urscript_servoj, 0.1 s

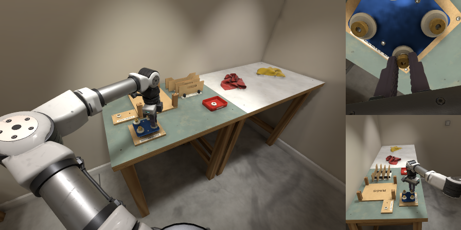R joints -74 110 91 99 71 86 -116, 710 199 73, 1 1 -100, 100 3 1, 17. Torso joints 557. Base. Camera 254 17 510, 76 15 -63, 19 -98 0
servoj([-1.2923, 1.9201, 1.5868, 1.7324, 1.2357, 1.4968, -2.0223])
rq_move(216)
set_torso([0.557])
set_base([0.000, 0.000, 0.0000])

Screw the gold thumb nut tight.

servoj([-1.2923, 1.9145, 1.5848, 1.7328, 1.2406, 1.4990, -1.9801])
rq_move(254)
set_base([0.000, 0.000, 0.0001])
